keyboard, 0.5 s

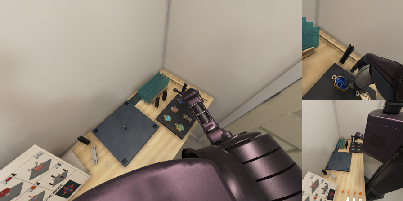R 216 637 420, -13 98 12, 65 0 76, 13, tips 13 21 104, 12 56 105, 6 38 53, -8 35 48, -18 35 43. Base. Camera 1554, 0 85 53, 100 0 0

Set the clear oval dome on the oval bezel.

> a7 f5 s3 x13 thumb 0 -8 3 index -1 7 2 middle 0 0 1 ring 0 1 -1 little 0 0 1
